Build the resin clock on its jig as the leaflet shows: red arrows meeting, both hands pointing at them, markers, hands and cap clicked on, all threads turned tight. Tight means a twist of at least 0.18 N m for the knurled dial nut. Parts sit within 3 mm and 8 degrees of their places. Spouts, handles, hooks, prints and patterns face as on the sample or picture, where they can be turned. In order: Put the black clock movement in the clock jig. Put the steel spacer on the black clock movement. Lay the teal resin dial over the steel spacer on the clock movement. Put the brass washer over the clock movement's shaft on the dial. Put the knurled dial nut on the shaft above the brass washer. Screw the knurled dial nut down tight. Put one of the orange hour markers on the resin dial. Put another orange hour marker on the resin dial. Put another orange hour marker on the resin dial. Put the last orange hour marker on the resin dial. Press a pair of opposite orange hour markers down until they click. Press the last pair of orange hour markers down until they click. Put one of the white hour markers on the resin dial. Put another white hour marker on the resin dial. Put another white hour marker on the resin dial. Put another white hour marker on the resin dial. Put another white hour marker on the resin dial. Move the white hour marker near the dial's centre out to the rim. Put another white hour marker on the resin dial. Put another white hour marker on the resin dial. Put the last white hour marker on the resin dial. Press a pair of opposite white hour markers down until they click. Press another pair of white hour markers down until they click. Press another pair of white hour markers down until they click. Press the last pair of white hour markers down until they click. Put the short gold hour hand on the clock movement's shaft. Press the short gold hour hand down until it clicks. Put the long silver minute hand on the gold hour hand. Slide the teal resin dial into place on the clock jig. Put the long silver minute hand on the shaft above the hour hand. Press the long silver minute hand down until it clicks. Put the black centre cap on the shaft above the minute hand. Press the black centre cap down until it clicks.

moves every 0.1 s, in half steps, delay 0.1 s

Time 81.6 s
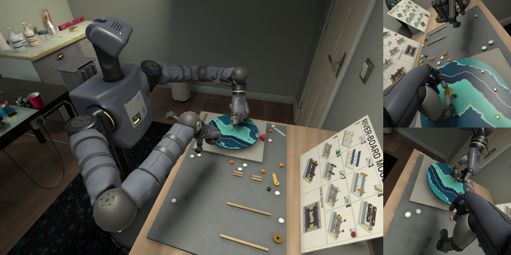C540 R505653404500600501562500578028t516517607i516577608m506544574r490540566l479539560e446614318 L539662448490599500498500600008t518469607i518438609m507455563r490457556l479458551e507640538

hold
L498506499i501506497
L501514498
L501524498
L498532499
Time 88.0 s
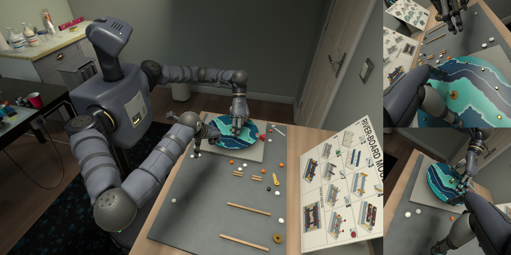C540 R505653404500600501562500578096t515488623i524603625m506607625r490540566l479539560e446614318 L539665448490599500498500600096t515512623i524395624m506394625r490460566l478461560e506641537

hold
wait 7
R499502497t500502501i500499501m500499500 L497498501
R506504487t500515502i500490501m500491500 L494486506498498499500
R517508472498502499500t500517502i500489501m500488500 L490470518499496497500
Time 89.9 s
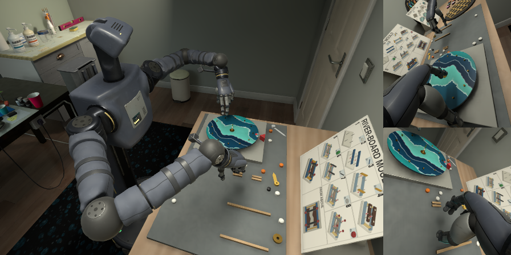C540 R527659371500600501578500562043t515518625i523576625m506576625r490540566l479539559e440618314 L526657479500600492482508598096t515512623i524395625m506394625r490460566l479461560e475619570

R555518415498520499500t500503499m500497499r500499500 L478552548
R554518417499518497500t501512498i500492499m500493499r500500498l500500498 L489542528499498497500
R556520417499518497500t500504500i500498500m500498500r500501500l500501500e525508514 L496524513
R556520417500518500500t500499501i500501500l500500501e536502520 L496510505
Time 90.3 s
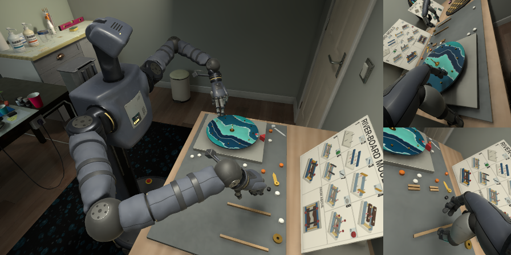C540 R539663352500600500586500551029t515526623i523570625m506571624r490540565l479539558e442620316 L524666485502600491479509597096t515512623i524395625m506394625r490460566l479461560e466609573

R554518417500518500500
R554518417499518497500
R552522418499516497500
R547524425498514499500
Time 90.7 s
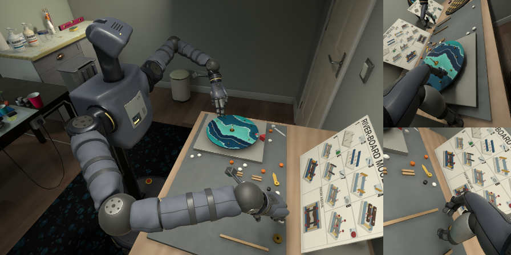C540 R550667336500600500591500541036t515522625i523573625m506572625r490541566l478539560e447621318 L524666485502600491479509597096t515512623i524395625m506394625r490460566l479461560e466609573

R534526446
R520524471
R506516489
hold
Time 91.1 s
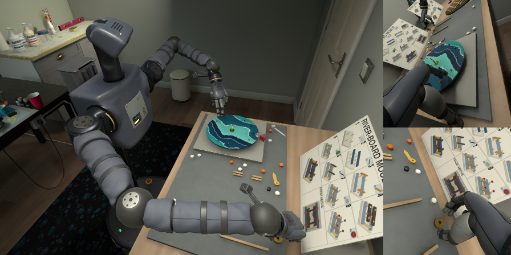C540 R557672326500600500593500537036t515522625i523573625m506572625r490541566l478539560e455624325 L524666485502600491479509597096t515512623i524395625m506394625r490460566l479461560e466609573

R496500501
hold
hold
hold
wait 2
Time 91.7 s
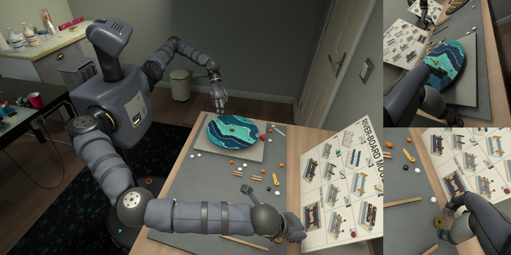C540 R557672326500600500593500537036t515522625i523573625m506572625r490541566l478539560e455624325 L524666485502600491479509597096t515512623i524395625m506394625r490460566l479461560e466609573

R495498503
hold
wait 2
R497518503
R497532503t500506499i500496500m500496500
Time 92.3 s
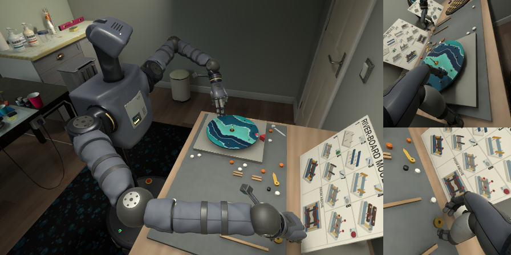C540 R557672326500600500593500536036t515522625i523573625m506572625r490541566l478539560e455624325 L524666485502600491479509597096t515512623i524395625m506394625r490460566l479461560e466609573

R497536503i500495500m500495500
R497528503501502498500t500506500i500495500
R495518503t500501500i500498500
Rt500504499i500498499m500498499l501500499
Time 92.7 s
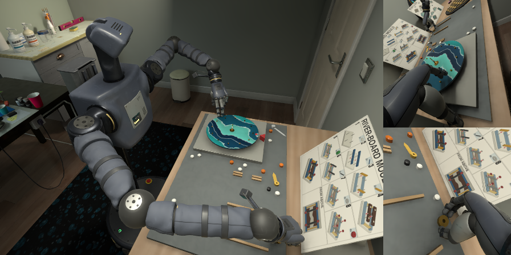C540 R558678326500600500593500536026t515527624i523568625m506568625r490541566l478539560e455627325 L524666485502600491479509597096t515512623i524395625m506394625r490460566l479461560e466609573

Rt501510497i500494498m500495498r500500497l501501498
Rt502516496i499491498m500492498l501500497
Rr500500497l501500497
R497500503t501516496i499494499r500500497l501500497
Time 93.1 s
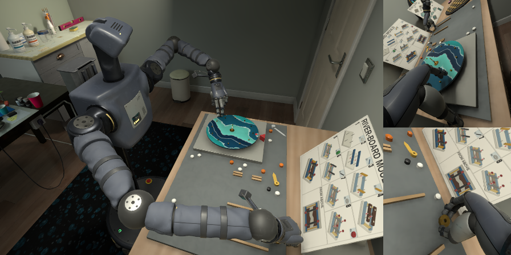C540 R557679326500600500593500536022t515529624i524565624m506565624r490541564l479539558e455627325 L524666485502600491479509597096t515512623i524395625m506394625r490460566l479461560e466609573

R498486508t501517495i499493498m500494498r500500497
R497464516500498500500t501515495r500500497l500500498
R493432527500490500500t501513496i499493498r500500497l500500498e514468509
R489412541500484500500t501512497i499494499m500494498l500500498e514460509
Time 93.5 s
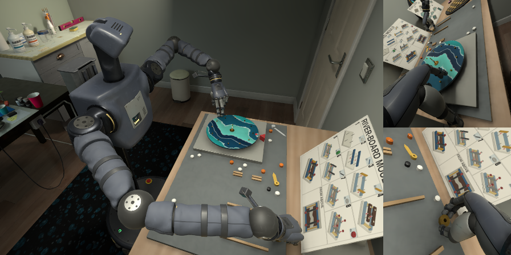C540 R557674328500600500593500537020t515530624i524565625m506565625r490540560l479539555e455624324 L524666485502600491479509597096t515512623i524395625m506394625r490460566l479461560e466609573

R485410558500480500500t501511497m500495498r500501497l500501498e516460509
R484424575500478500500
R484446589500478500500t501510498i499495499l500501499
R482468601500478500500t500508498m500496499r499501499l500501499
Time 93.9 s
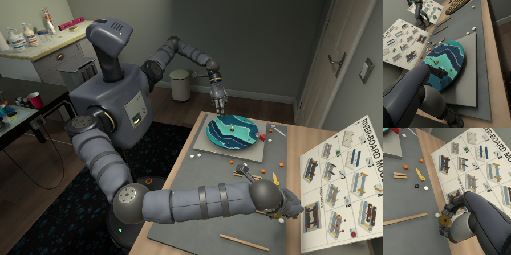C540 R555656341500600500586500550021t515530624i524566626m506565625r490541557l479540552e455617324 L524666485502600491479509597096t515512623i524395625m506394625r490460566l479461560e466609573

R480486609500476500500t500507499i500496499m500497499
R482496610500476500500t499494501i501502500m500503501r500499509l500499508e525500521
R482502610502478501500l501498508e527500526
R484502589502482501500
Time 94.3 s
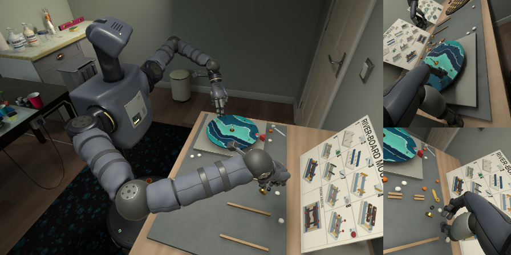C540 R552653364500600499576500564015t515533623i524563625m506564624r490540561l478540556e458616326 L524666485502600491479509597096t515512623i524395625m506394625r490460566l479461560e466609573

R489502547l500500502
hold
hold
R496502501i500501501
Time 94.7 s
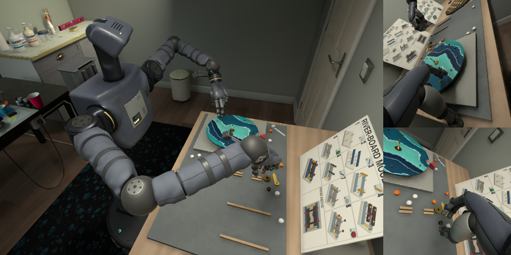C540 R550654373500600500572500569021t514529624i524565625m506565625r490540566l478539560e459616328 L524666485502600491479509597096t515512623i524395625m506394625r490460566l479461560e466609573

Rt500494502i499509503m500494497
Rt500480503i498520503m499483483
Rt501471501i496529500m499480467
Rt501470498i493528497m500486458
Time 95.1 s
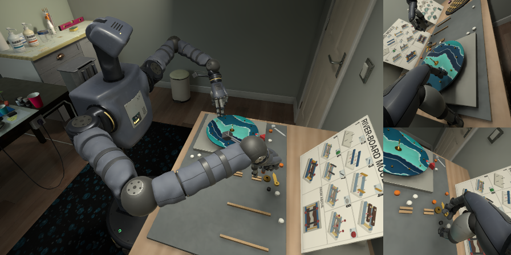C540 R550654373500600500573500569035t514516627i523579628m505553614r490540566l478539560e459616327 L524666485502600491479509597096t515512623i524395625m506394625r490460566l479461560e466609573

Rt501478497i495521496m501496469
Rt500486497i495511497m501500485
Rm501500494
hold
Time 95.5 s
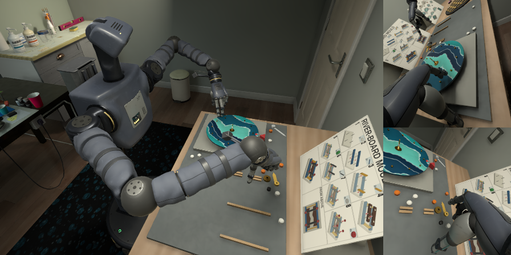C540 R550654373500600500573500569070t515489623i516605624m506544576r490540566l478539560e459616327 L524666485502600491479509597096t515512623i524395625m506394625r490460566l479461560e466609573

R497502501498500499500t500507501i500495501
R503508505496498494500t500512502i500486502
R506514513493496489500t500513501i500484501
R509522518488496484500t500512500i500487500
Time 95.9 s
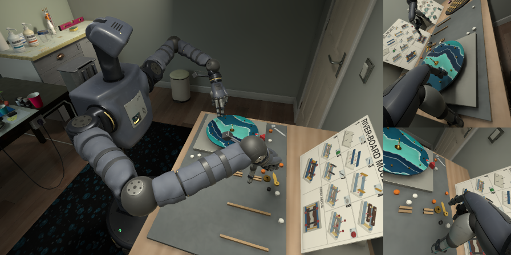C540 R551654373501600499572500569062t515494624i515599625m507544574r490540566l478539560e459616328 L524666485502600491479509597096t515512623i524395625m506394625r490460566l479461560e466609573

R511526518483496480500t500510500i500489500
R511526518480494477500t500511500i500487500
R511526518481494475500t500512500i500488500
R511526518481494475500t500510500i500490500
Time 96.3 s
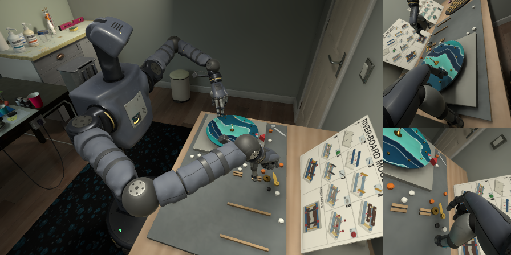C540 R554659376515598488569498572039t515508625i515582625m507544574r490540566l478539560e459618328 L524666485502600491479509597096t515512623i524395625m506394625r490460566l479461560e466609573

R509528518478494476500t500509500i500495500
R510528520478494476500t500500499i500497500
R510528520480494477500t500499500i500499500
R510528520480494479500t500500499i500499500e514512515
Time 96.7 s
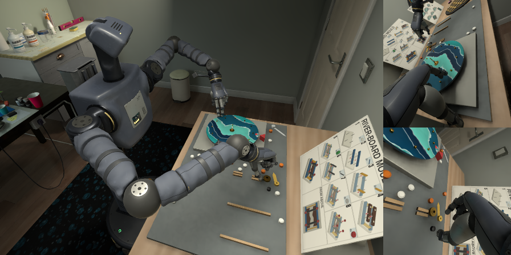C540 R558665380535590473565497576025t515518624i515572625m507544574r490540566l478539560e460621329 L524666485502600491479509597096t515512623i524395625m506394625r490460566l479461560e466609573

R511528518478494478500t500508499i500493499m500500499r500500499l501500499e517514518
R511528518478494476500t500505500i499500500m499500500r500500501l501500500e515520518
R509530518481494479500t500505500i500495499r500500499
R508528515486496485500t500499501i500503501m500500501r500500501
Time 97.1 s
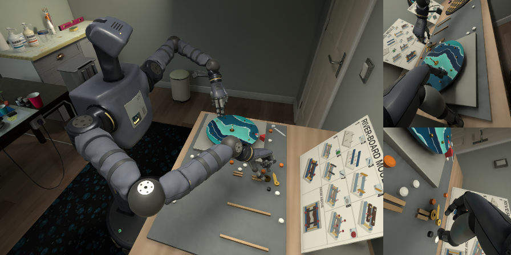C540 R562670383550578462562499579019t515523624i515569625m506544574r490540566l479539559e462624331 L524666485502600491479509597096t515512623i524395625m506394625r490460566l479461560e466609573

R507524511492498491500
R503514505497500497500i500503500
hold
hold
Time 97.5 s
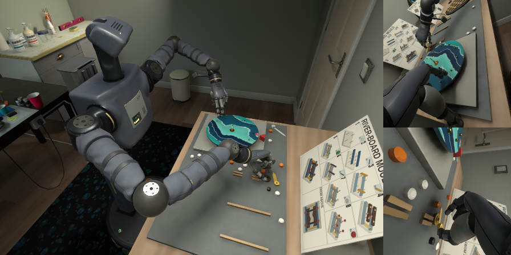C540 R564674385554573459561500580021t515522625i515571625m506544574r490540566l479539560e463627333 L524666485502600491479509597096t515512623i524395625m506394625r490460566l479461560e466609573

hold
R496512501503496499500
R495522503503494497500t500506500i500497501
R496528501
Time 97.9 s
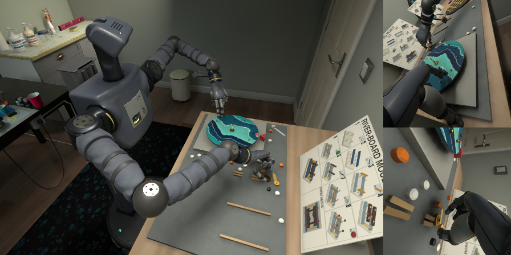C540 R564676385556573461559498581020t515523625i515571625m506544574r490540566l479539560e462628332 L524666485502600491479509597096t515512623i524395625m506394625r490460566l479461560e466609573

R497524501i500495500
R497514501t500504499i500495499
Rt501508498i501491498m500500498r500500498l500500498
Rt502513497i501488497m500500497r500500497
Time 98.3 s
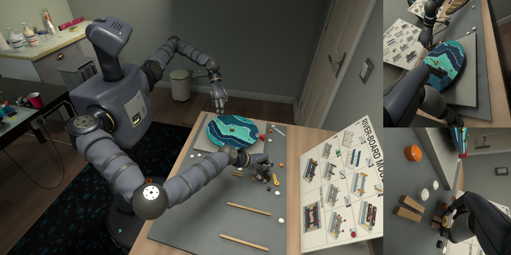C540 R564679385556573461558498581012t514528624i515567625m507544574r490540566l479539559e462630332 L524666485502600491479509597096t515512623i524395625m506394625r490460566l479461560e466609573

Rt502508498i501492498m500500497l501500497
Rt502509498i501491498m500500497r500500497
Rm500500497r500500497l501500497
Rt502510498i501490497m500500497r500500497
Rm500500497r500500497l500500498
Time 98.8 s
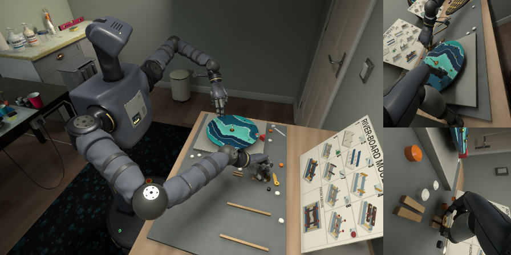C540 R563679385556573461558498581011t514529624i515566625m507544570r490540562l480539556e462630332 L524666485502600491479509597096t515512623i524395625m506394625r490460566l479461560e466609573

Rt502509498m500500497r500500497l500500498
Rt502508498i501492498m500500497l500500498
R498502499i501493498m500500497r500501498l500501498
R498494499m500500497
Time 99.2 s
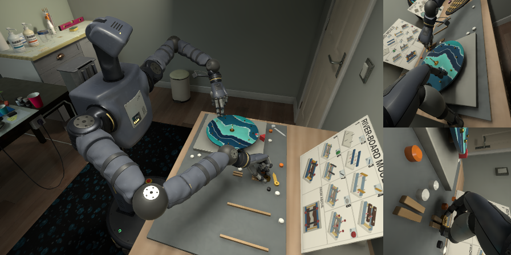C540 R563679385556573461559498581011t514529624i515566625m507544566r491540558l479539553e462630332 L524666485502600491479509597096t515512623i524395625m506394625r490460566l479461560e466609573

R496482499502500501500i502491498m500501498r499501499l500501499
R489468496506500502500
R479460493509502505500t500505499i501495499r499501499l500501499
R475466492515504513500m500500501r500502500l500501500
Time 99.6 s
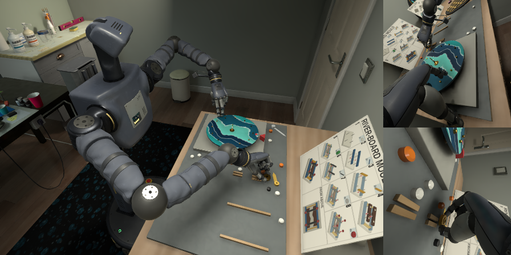C540 R562675384555575463559497581011t515529624i516566625m507545563r490541557l479541552e461627330 L524666485502600491479509597096t515512623i524395625m506394625r490460566l479461560e466609573

R474480490521504519500i500494499
R475490488525504521500t500507498i501493498
R475494488524504523500t499506499i501494499
R474496490524504523500t499504499i501495499m500500501
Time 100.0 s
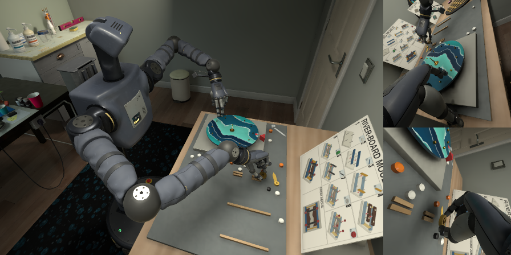C540 R557671382543586474562493578012t515529624i515566625m507545564r490543557l478541552e457623326 L524666485502600491479509597096t515512623i524395625m506394625r490460566l479461560e466609573

R474498490524504523500r500499501l500499501e494494494
R473500487524504523500m500500502
R475498488524504523500i500496499r500499502l501499502
R472500489524504524500t500504499m500499502
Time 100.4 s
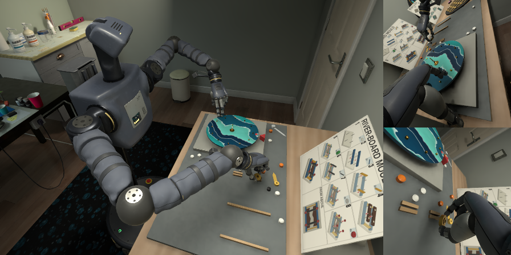C540 R551671380528595489566490575012t514528624i516566625m507545566r490542558l478541553e454622324 L524666485502600491479509597096t515512623i524395625m506394625r490460566l479461560e466609573

R472500489524504524500
R474500490524504524500
R475500488522504524500
R475500488522502524500
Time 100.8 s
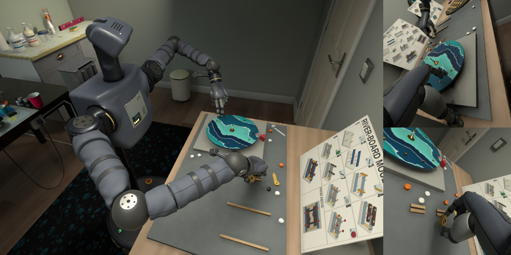C540 R546671378510599506570489571012t514528624i515566625m507544567r490541560l479540554e452625322 L524666485502600491479509597096t515512623i524395625m506394625r490460566l479461560e466609573

R475500488522502522500
R475502488524502524500
R472502489524502524500
R472502489522502524500e506510506
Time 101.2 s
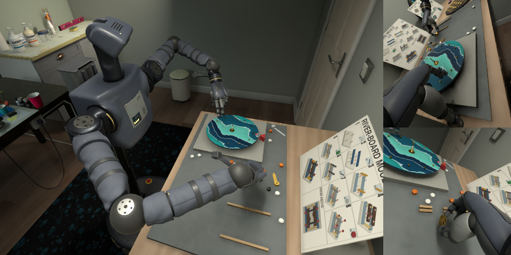C540 R541671376495598520572489568012t514528624i515566625m507544567r490541560l479540554e451627322 L524666485502600491479509597096t515512623i524395625m506394625r490460566l479461560e466609573

R473502487522502524500
R475502488521502526500
R475506488521502526500
R476510490521500526500
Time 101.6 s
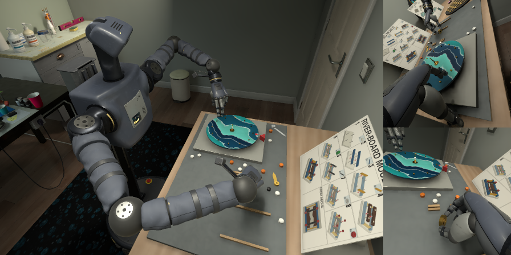C540 R534671374476590538575492565012t514528624i515566625m507544567r490541560l479540554e450630322 L524666485502600491479509597096t515512623i524395625m506394625r490460566l479461560e466609573

R476512488522500524500
R476516490522500524500
R476518490522500524500
R479522493517500520500
